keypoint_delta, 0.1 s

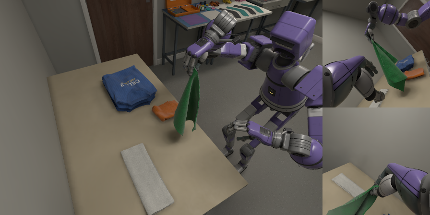R 131 449 623, -21 97 -14, -80 -25 -54, 0, tips 18 37 126, 19 53 126, 4 48 126, -12 47 122. L 327 645 463, -60 74 29, 67 67 -33, 57, tips 15 -11 124, 21 -83 125, 4 -82 126, -13 -83 122. Base. Camera 1697, 1 73 69, 100 -2 0

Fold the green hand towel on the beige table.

R500500500500499500500499500t499529488i500486494m501493496 L500500500497497502503503499t500500500i500500500m500500500r500500500 B500500500
